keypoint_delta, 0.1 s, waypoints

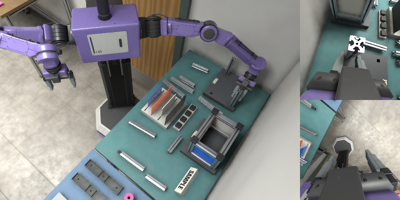R -398 896 648, 0 100 0, -99 0 -15, 94. L 517 1137 747, -40 76 -51, -78 0 62, 36. Base. Camera 1239, 1 84 54, 100 -1 0

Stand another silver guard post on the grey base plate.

R499500500 L501500499496500504504501499 B501500500
